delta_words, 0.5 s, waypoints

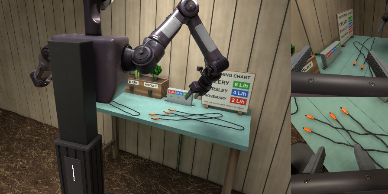R 273 397 1099, -32 79 53, 89 7 44, 56. L -97 296 1351, 100 7 4, 2 19 -98, 110. Base. Camera 1394, 1 35 94, 100 -3 0

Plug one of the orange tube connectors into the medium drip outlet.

R left 41 down 52 away 75 tipnear 2 ccw 33 tipright 7 L right 0 tipaway 0
